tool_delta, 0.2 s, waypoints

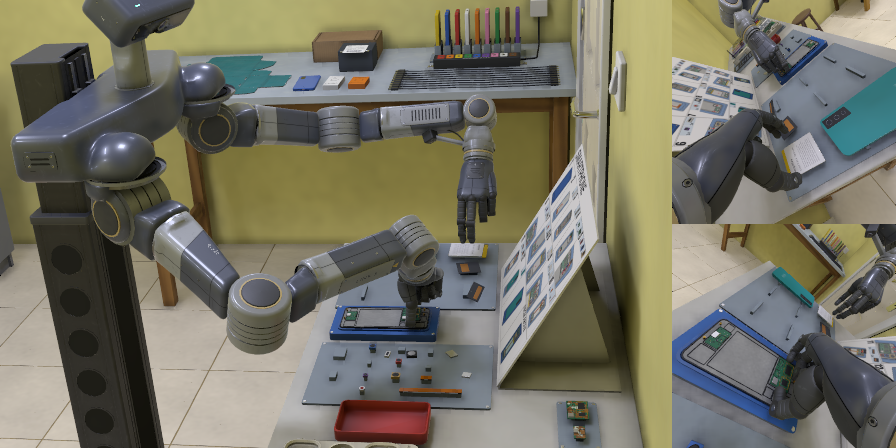R 69 884 1588, -2 100 3, 15 -2 99, 26, tips 16 19 107, 16 75 108, 6 43 68, -10 42 61, -22 40 55. L 205 838 1852, -1 100 -2, 22 3 98, 65, tips 15 -7 124, 24 -87 126, 6 -87 125, -10 -41 66, -22 -39 60. Base. Camera 895, -3 40 92, 100 8 0

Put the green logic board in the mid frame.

R500500500500500500502t499499500i500502500m500500501r500500500l500500500 L500500500500500500501t500500500m500500500r500500500l500500500
